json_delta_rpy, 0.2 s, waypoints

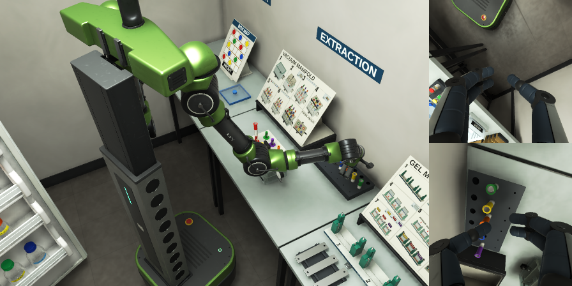R 573 -557 915, 12 1 -99, -99 -4 -12, 27, tips 0 -23 129, 12 22 131, -12 22 131. L 203 481 946, 7 -12 -99, -50 86 -14, 22, tips 0 20 146, 12 -19 146, -12 -18 146. Base. Camera -482 -950 2148, 45 54 -71, 72 -69 -7

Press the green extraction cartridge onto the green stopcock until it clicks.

{"right": {"position": {"x": 17.4, "y": -42.0, "z": -11.3}, "rotation": {"roll": -0.4, "pitch": -0.2, "yaw": -5.5}, "thumb": {"thumb_x": 0.0, "thumb_y": -0.6, "thumb_z": -0.1}, "index": {"index_x": 0.0, "index_y": 0.1, "index_z": -0.1}, "middle": {"middle_x": 0.0, "middle_y": 0.0, "middle_z": 0.2}}, "left": {"position": {"x": 0.0, "y": 0.0, "z": -0.1}, "thumb": {"thumb_x": 0.0, "thumb_y": -0.1, "thumb_z": 0.0}, "index": {"index_x": 0.0, "index_y": -0.1, "index_z": -0.1}, "middle": {"middle_x": 0.0, "middle_y": -0.4, "middle_z": -0.4}}}
